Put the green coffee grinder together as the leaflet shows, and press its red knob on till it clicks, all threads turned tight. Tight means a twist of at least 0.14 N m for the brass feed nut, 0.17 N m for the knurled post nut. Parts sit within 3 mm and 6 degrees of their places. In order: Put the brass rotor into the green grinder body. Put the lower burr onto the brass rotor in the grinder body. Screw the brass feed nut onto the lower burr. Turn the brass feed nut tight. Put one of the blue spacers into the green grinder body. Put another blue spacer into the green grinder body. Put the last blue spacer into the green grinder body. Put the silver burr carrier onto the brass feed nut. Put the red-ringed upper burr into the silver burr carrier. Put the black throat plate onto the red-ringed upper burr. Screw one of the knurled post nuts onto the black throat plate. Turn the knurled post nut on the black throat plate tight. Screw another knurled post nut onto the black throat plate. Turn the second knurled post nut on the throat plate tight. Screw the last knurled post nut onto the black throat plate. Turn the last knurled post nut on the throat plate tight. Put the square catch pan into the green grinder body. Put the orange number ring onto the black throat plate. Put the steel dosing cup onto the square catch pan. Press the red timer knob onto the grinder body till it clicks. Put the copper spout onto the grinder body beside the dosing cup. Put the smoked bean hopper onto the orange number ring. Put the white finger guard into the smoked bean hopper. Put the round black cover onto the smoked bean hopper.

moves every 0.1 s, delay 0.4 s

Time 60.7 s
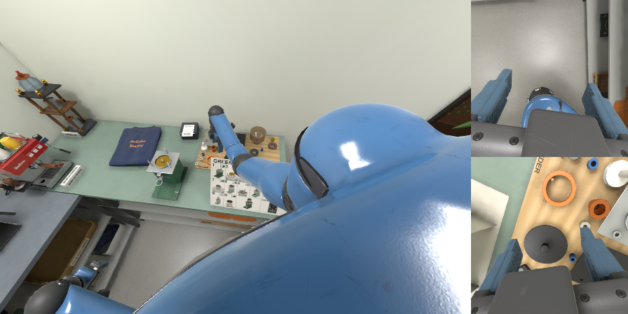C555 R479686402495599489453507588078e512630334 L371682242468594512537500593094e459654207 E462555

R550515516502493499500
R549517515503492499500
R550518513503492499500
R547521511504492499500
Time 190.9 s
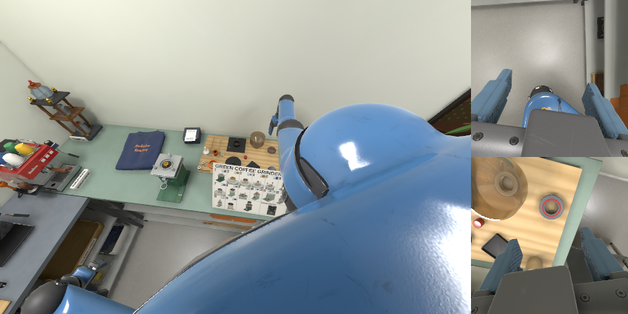C555 R565687432498600501596501529078e551607356 L370680243468594512537501593094e458654208 E462555

hold
hold
hold
hold
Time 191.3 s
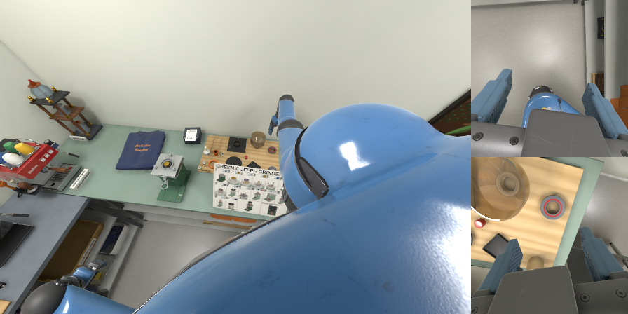C555 R566687431499600501596501529078e551607355 L371680242468594512537501593094e459654207 E462555

R499500500 L499501500
R500504500e500504500 L500504500e500504500
R501510500e500511500 L501510500e500511500
R501517500e500518500 L501516500e500518500
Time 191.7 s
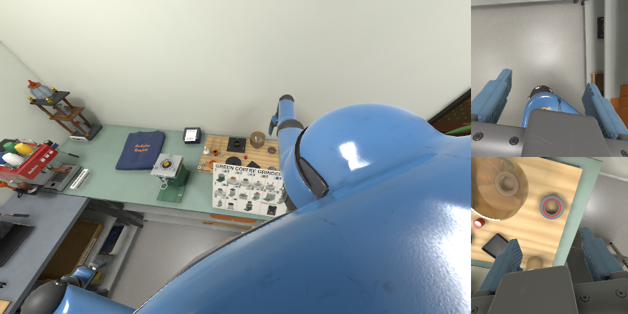C555 R566687432498600501596501529078e551607356 L370680242468594512537501593094e458654207 E462555

R500522500e500519501 L500521500e500521500
R500526500e501514504 L499526500e502521499
R500524500e501513504 L499525500e502520499
R500521500e500517502 L500521500e501520500
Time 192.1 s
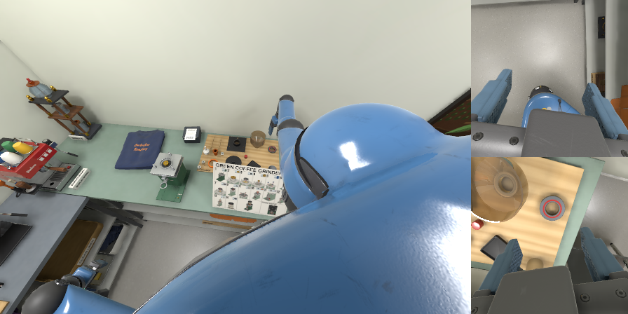C555 R566687432498600501596501529078e551607356 L371680243468594512537501593094e458654208 E462555

R500519501e500520500 L501519499e500520500
R500519500e500521500 L501519499e500520500
R500519500e500521500 L500520500e500520500
R500519500e500521499 L500519500e499520500
